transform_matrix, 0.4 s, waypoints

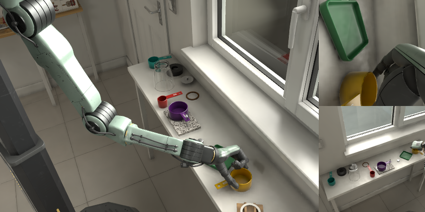R 445 -516 50, 19 -59 -79, 96 30 0, 50, tips 19 8 149, 19 102 150, 8 53 88, -13 48 78. Base. Camera -228 -990 1064, 46 62 -63, 74 -66 -11
matrix: -0.232 0.955 0.185 0.445 0.753 0.297 -0.588 -0.516 -0.616 0.003 -0.788 0.050; gripper: 0.050; thumb: 0.019 0.008 0.149; index: 0.019 0.102 0.150; middle: 0.008 0.053 0.088; ring: -0.013 0.048 0.078
base: 0.000 0.000 0.000

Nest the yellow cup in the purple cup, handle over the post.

matrix: -0.243 0.952 0.184 0.446 0.749 0.305 -0.588 -0.514 -0.616 -0.005 -0.788 0.064; gripper: 0.034; thumb: 0.020 0.025 0.148; index: 0.021 0.086 0.149; middle: 0.008 0.053 0.083; ring: -0.013 0.049 0.074
